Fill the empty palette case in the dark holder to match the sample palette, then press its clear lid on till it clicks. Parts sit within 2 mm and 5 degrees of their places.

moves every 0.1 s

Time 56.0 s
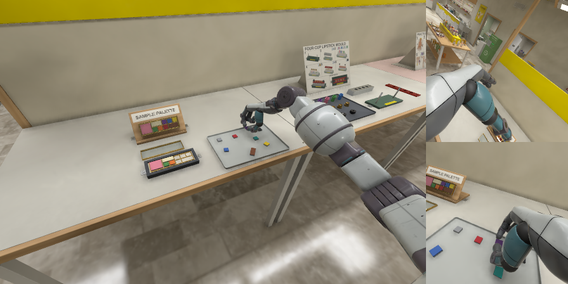C540 R534631429467594490455494589006t524537634i527573636m509554584e614608314 L427498329513544589599500485119t521514652i530370654m506370654e350523246 E477540

R450492470511501502500
R447497469507501503500m500501497
R445501469503501503500
R446501470500501502500
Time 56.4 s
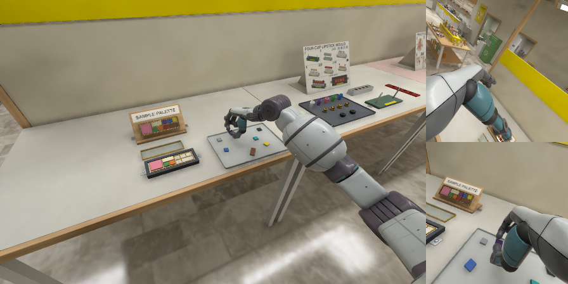C540 R512629417464593502457482588006t524537634i527573636m509555580e612617308 L427498329513544589599500485119t521514652i530370654m506370654e350523246 E477540

R446500471499501502500m500501499
R446500470499501502500
R446500470499501502500
R447500470499501502500
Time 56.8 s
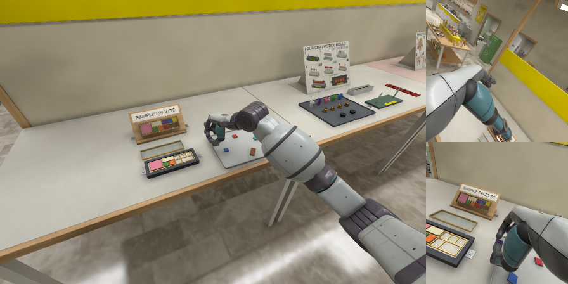C540 R490629404462593501459482589007t524537634i527573636m509556579e601624308 L427498329513544589599500485119t521514652i530370654m506370654e350523246 E477540

R446500471498501501500
R447500472496501500500
R450502474493501498500
R457505478490501496500
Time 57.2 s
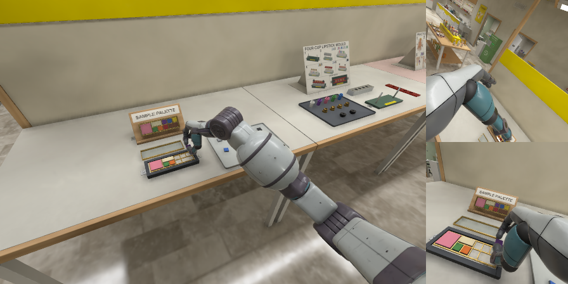C540 R468629392462592496460488591007t524537634i527573636m509556579e585630310 L427498329513544589599500485119t521514652i530370654m506370654e350523246 E477540

R468509485490501495500
R480512490493500496500
R490510495496500498500
R498504499
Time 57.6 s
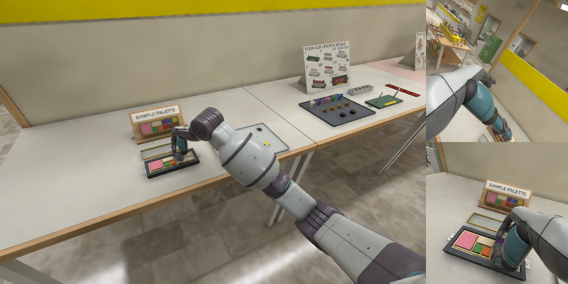C540 R458633386467593486461500592007t524537634i527573636m509556579e575631312 L427498329513544589599500485119t521514652i530370654m506370654e351523246 E477540

R500501500
hold
hold
hold
R500501500
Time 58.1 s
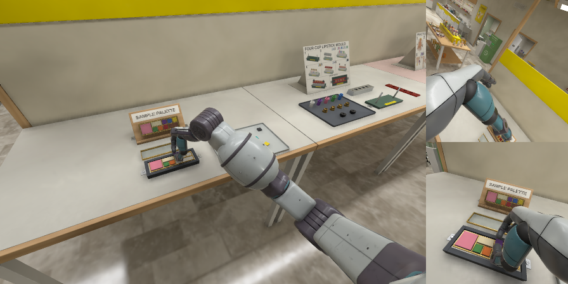C540 R458634386467593486461500592007t524537634i527573636m509556579e575631312 L427498329513544589599500485119t521514652i530370654m506370654e350523246 E477540

R500504500500499499500
R500505500
R500504500
R500503500
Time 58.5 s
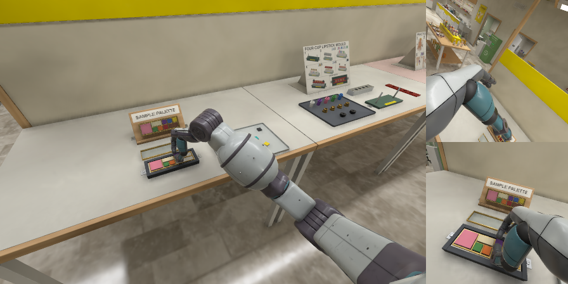C540 R458635386468594486460500592007t524537634i527573636m509556579e575631312 L427498329513544589599500485119t521514652i530370654m506370654e350523246 E477540

R500503500
R500503500
R500503500
R500502500
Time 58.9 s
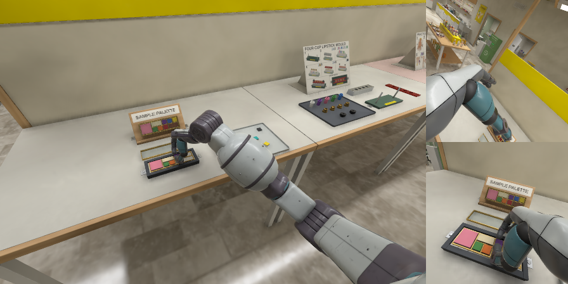C540 R458637386468594486460500592007t524537634i527573636m509556579e575632312 L427498329513544589599500485119t521514652i530370654m506370654e350523246 E477540

R500502500
R500502500
hold
R500500500
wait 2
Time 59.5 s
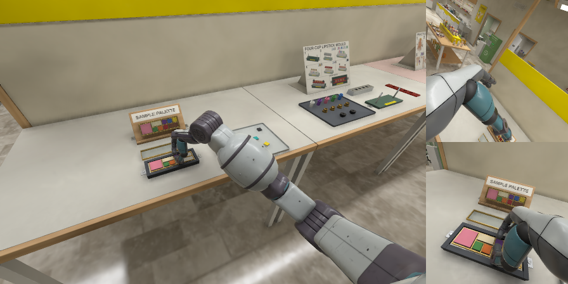C540 R458637386468594486460500592007t524537634i527573636m509556579e575632312 L427498329513544589599500485119t521514652i530370654m506370654e350523246 E477540

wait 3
Rt500504498i500497498
R500499500t500501500i500499500
Rt500499500i500501500
R500499500
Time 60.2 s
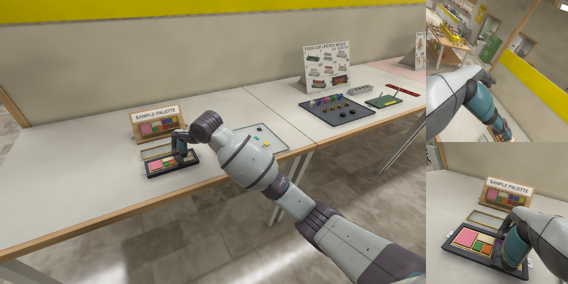C540 R458637386468594486460500592007t524537634i527573636m509556579e575632312 L427498329513544589599500485119t521514652i530370654m506370654e350523246 E477540

R500496500t500498500i500502500
R502490500t500497500i499506500m500499505
R507482503502500501500t500494500i499509499m500498509
R514478507504500503500i499508499m500498509
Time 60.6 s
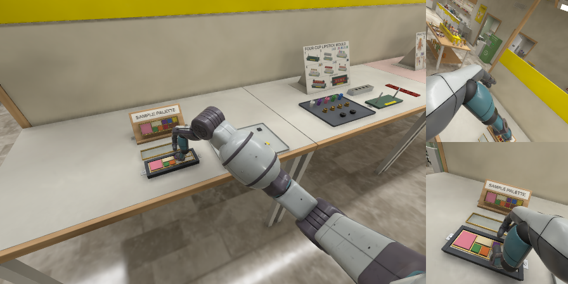C540 R460631387467594488460498592015t524532634i526581635m509554586e576631313 L427498329513544589599500485119t521514652i530370654m506370654e351523246 E477540

R528481514508500505500t500498500m500500507
R542488521511500505500t500501499m500501505
R550495525510500504500
R552499527506500502500t500501500
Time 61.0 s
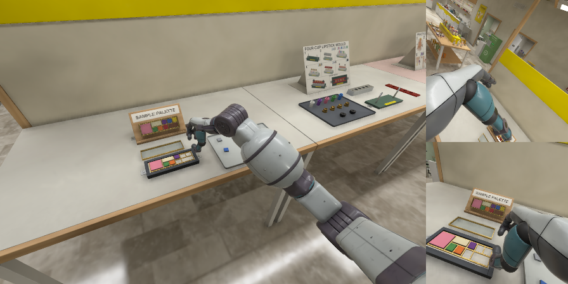C540 R477627397461592500461483590016t524532633i526583635m509554592e589629309 L427498329513544589599500485119t521514652i530370654m506370654e350523246 E477540

R552501529503500500500
R551501529501500499500
R551501529501500498500
R551500529
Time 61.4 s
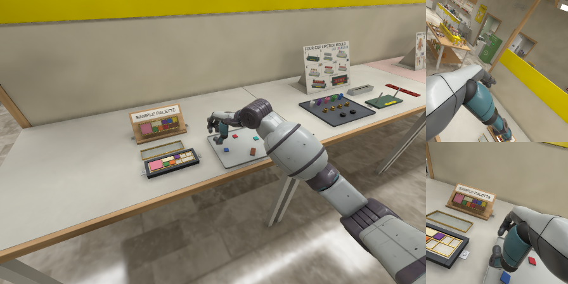C540 R499627409463593502460482590016t524533633i526583635m509555592e603623308 L427498329513544589599500485119t521514652i530370654m506370654e350523246 E477540

R552500528499501498500
R551501528497501498500m500500501
R545506527492500497500
R538511524488500497500
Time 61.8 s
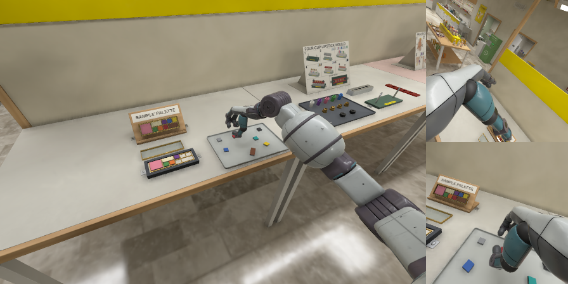C540 R519628421466594495460490591016t524533633i526584635m509554593e611615310 L427498329513544589599500485119t521514652i530370654m506370654e350523246 E477540

R524516517489500497500
R513518509493500498500
R505513503497501499500
R502505500
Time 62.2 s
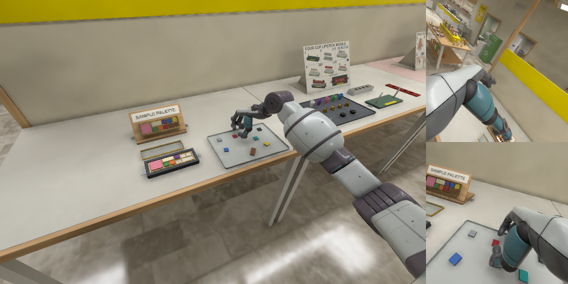C540 R524634424468594486460500592016t524533633i526584635m509554593e610613313 L427498329513544589599500485119t521514652i530370654m506370654e350523246 E477540

R500501499
hold
hold
R496507502500499500500t500502500i500499501
R493513503t500505500i501495501
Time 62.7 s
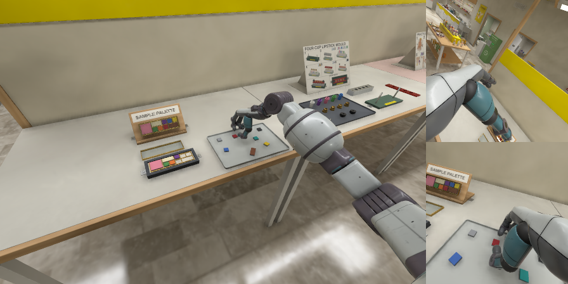C540 R524635424468594487460499592016t524533634i526583635m509554593e610613313 L427498329513544589599500485119t521514652i530370654m506370654e350523246 E477540

R493514502i501495500
R495509502i501494500
R498504501i500494500
Rt500501500i500495500
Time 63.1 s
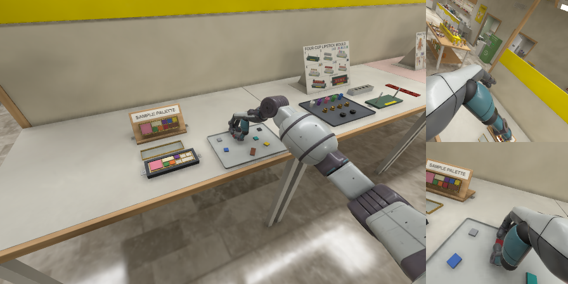C540 R522640425468594486460500592007t524538634i527576636m509554593e607615313 L427498329513544589599500485119t521514652i530370654m506370654e350523246 E477540

Rt500502500i501494500
Rt500503500i501495500
Rt500501499i500498499m500500499
Rt500503497i500497497m500500497
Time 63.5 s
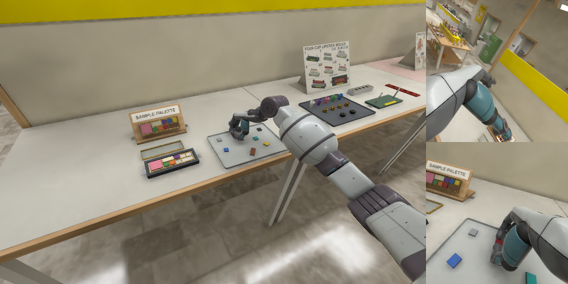C540 R522639425468594487460499592006t524538634i527573637m509555593e607615313 L427498329513544589599500485119t521514652i530370654m506370654e350523246 E477540

Rt501505497i501495496m500499496
R500496500m500500496
R499490499t501507498i501494498m500500496
R495481497501500500500m500500496
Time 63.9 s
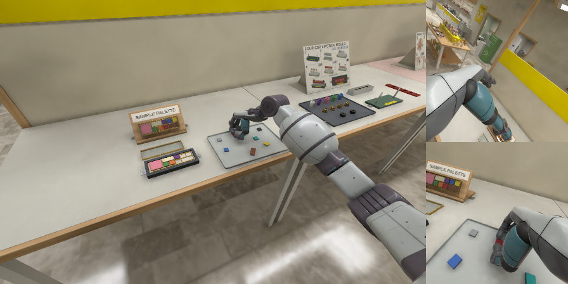C540 R521638425468594487460499592006t524537634i527573635m509554588e608614314 L427498329513544589599500485119t521514652i530370654m506370654e350523246 E477540

R490476492503500501500m500500496
R478478482509500502500
R465485472513500503500i501494497m500500496
R456492466511500503500
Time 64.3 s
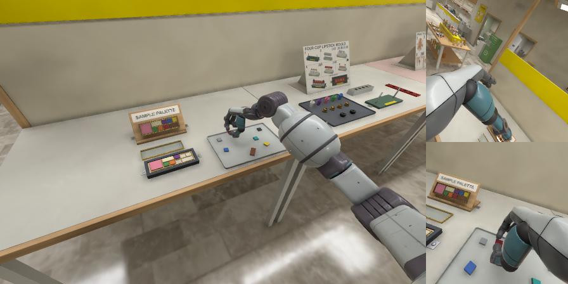C540 R513629418466594497460488591006t524538634i527573636m509554583e609617310 L427498329513544589599500485119t521514652i530370654m506370654e350523246 E477540

R453497465506500503500m500500496
R452500466502500503500
R452502467m500501498
R453500467499500502500
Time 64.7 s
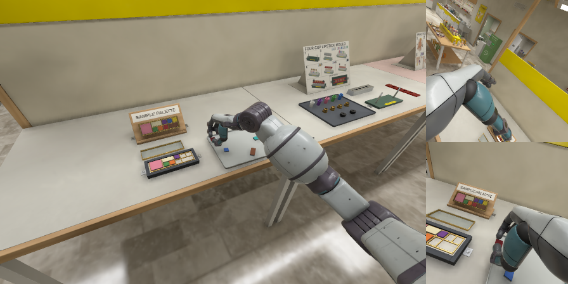C540 R493628404462593503461482590006t524538634i527573636m509555579e603625306 L427498329513544589599500485119t521514652i530370654m506370654e350523246 E477540

R453500466
R453499466498500501500
R453500467496500500500
R456502471493500498500
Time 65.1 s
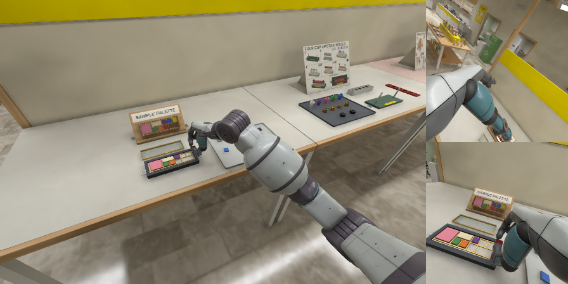C540 R473628389461592500462484591006t524538634i527573636m509555579e590632306 L427498329513544589599500485119t521514652i530370654m506370654e350523246 E477540

R462505475490500495500
R473509483490500495500
R483512490492500496500
R493510496
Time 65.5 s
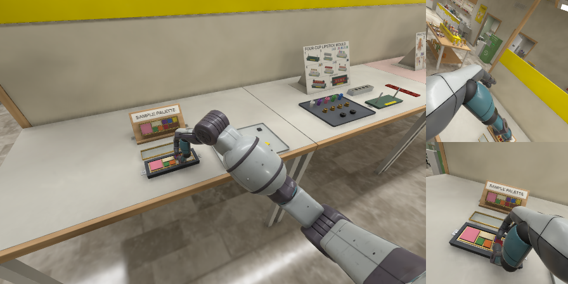C540 R461632381467594488462498592006t524538634i527573636m509555579e578633309 L427498329513544589599500485119t521514652i530370654m506370654e351523246 E477540

R498505499498499499500
hold
R500500500500500500500
R500500500
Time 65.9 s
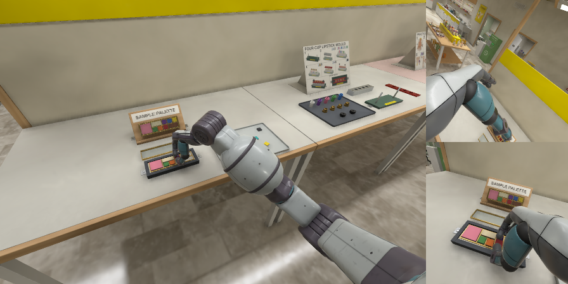C540 R460633380468594486461500592006t524538634i527573636m509555579e577633309 L427498329513544589599500485119t521514652i530370654m506370654e350523246 E477540

hold
hold
R500502501
R500504501501501500500
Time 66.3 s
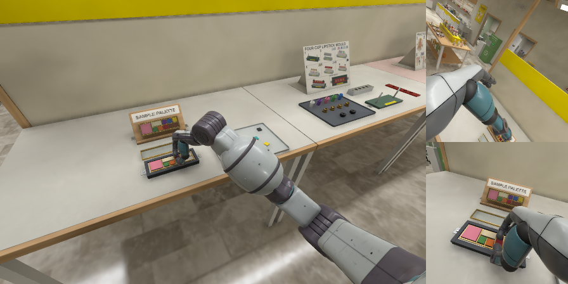C540 R460634381468594486461500592006t524538634i527573636m509555579e577633309 L427498329513544589599500485119t521514652i530370654m506370654e350523246 E477540

R500504500
R500503500
R500503500
R500503500
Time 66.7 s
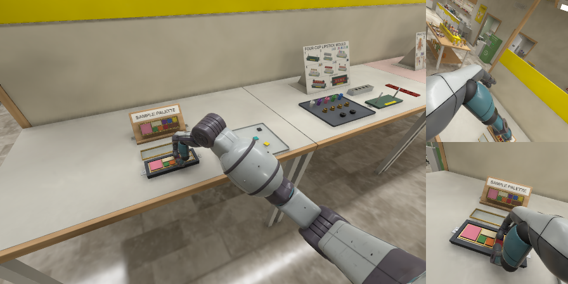C540 R460635381467594487462499592006t524538634i527573636m509555579e577634308 L427498329513544589599500485119t521514652i530370654m506370654e350523246 E477540

R500503500
R500503500
hold
R500502500
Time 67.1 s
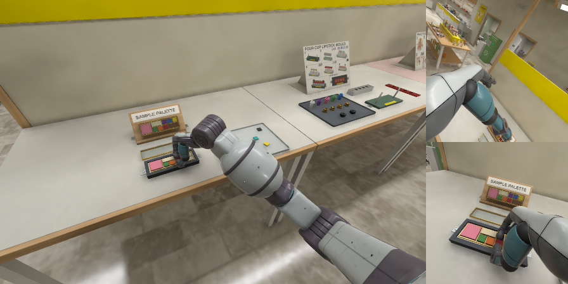C540 R460636381467594487462499592006t524538634i527573636m509555579e578634308 L427498329513544589599500485119t521514652i530370654m506370654e350523246 E477540

Re502498502
hold
R500500500
hold
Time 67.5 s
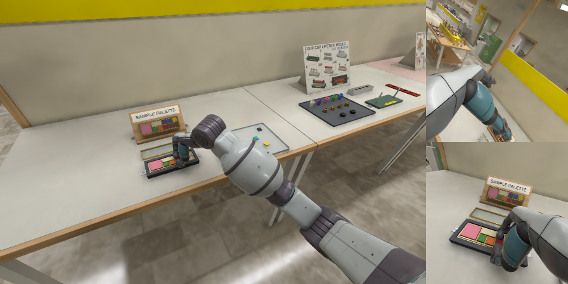C540 R460636381468594487462499592006t524538634i527573636m509555579e578634308 L427498329513544589599500485119t521514652i530370654m506370654e350523246 E477540

hold
hold
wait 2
Rt500504498i500496498
R500499500t500501500i500499500
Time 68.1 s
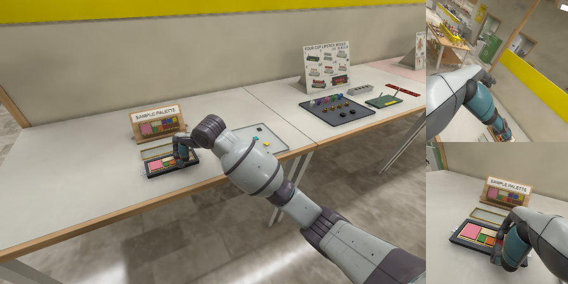C540 R460636381467594487462499592006t524538634i527573636m509555579e578634308 L427497329513544589599500485119t521514652i530370654m506370654e350523246 E477540

Rt500499500i500501500
R500499500
R500495500t500498500i500502500
R501489500t500497500i499506500m500499506
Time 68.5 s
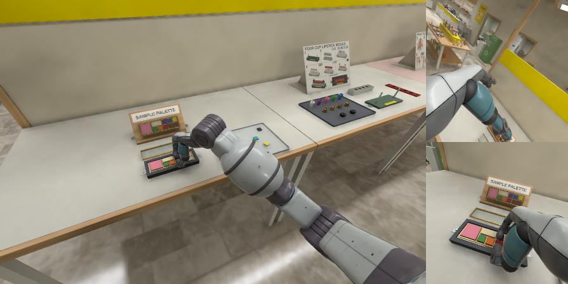C540 R460635380467594487462499592008t524537634i527574636m509555579e578633309 L427498329513544589599500485119t521514652i530370654m506370654e350523246 E477540

R507481502502501501500t500494500i499509499m500500507
R517476505505502502500i499508499m500500507
R534481510508504504500t500498499m500500507
R549490514510507505500t500501499m500499506
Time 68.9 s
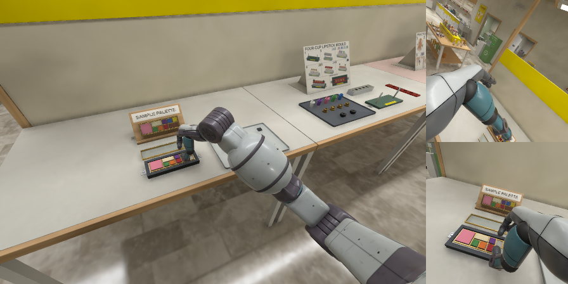C540 R468627383464593495465492593017t524531634i526583635m509555588e585632308 L427498329513544589599500485119t521514652i530370654m506370654e351523246 E477540

R559497518507509503500m500500505
R561499520503510501500t500501500
R561501521500510500500
R559503521498510498500
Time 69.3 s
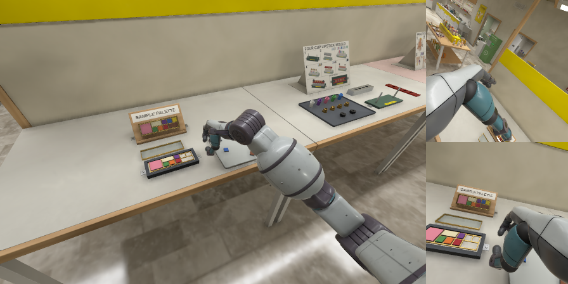C540 R492626392462592506478485596016t524533633i525584635m509555593e602630300 L427497329513544589599500485119t521514652i530370654m506370654e350523246 E477540

R554506520494508497500
R545512517489506496500
R528519512490504496500
R513522507494502497500
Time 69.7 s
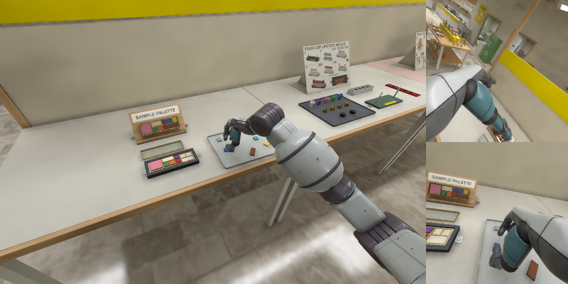C540 R511631399466594498487497599016t524533633i525584635m509555593e610626299 L427497329513544589599500485119t521514652i530370654m506370654e350523246 E477540

R503516502
R500506500
hold
hold
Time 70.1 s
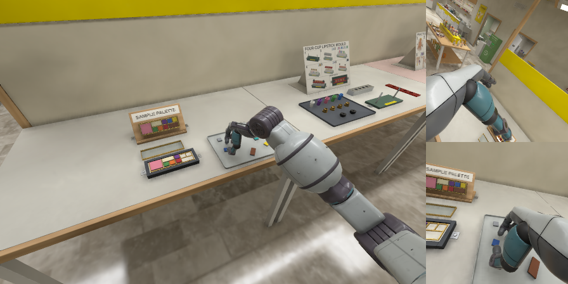C540 R512635399467594497488499599016t524533633i525584635m509555593e610626299 L427497329513544589599500485119t521514652i530370654m506370654e350523246 E477540

R500501500
hold
R500500500499500500500
hold
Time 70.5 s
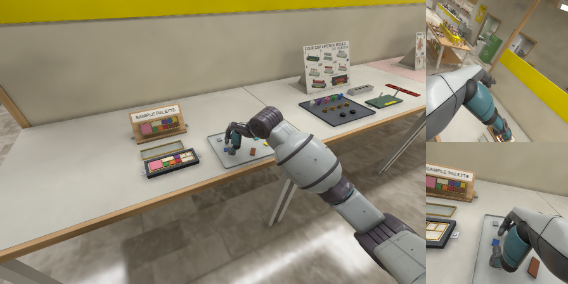C540 R512635399467594496488500599016t524533633i525584635m509555593e610626299 L427498329513544589599500485119t521514652i530370654m506370654e350523246 E477540

R498503501t500503500i500497500
R495510504t500505500i501495500
R494513505t500504500
R496511504i501495500
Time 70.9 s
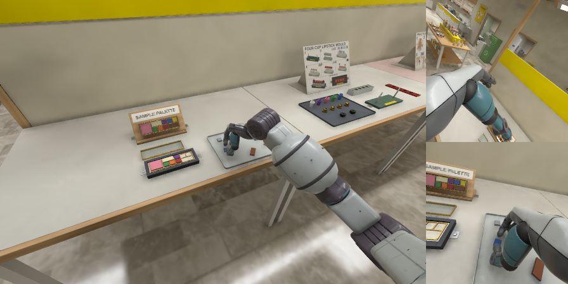C540 R511638400467594496487500599010t524537633i526579635m509555593e608627299 L427498329513544589599500485119t521514652i530370654m506370654e350523246 E477540

R498506502t500501500i500495500
Rt500502500i500495500
Rt500502500i500495500
R500500500t500503500i501495500
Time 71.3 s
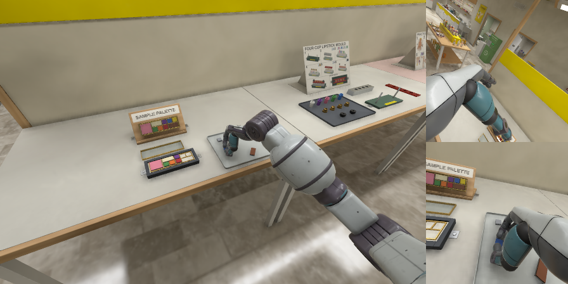C540 R510640401467594496488500599006t524538634i527574636m509555593e607628299 L427497329513544589599500485119t521514652i530370654m506370654e350523246 E477540

Rt500500499i500499499
Rt500503498i500497498m500500498
Rt501505497i501496497m500499496
R500498500
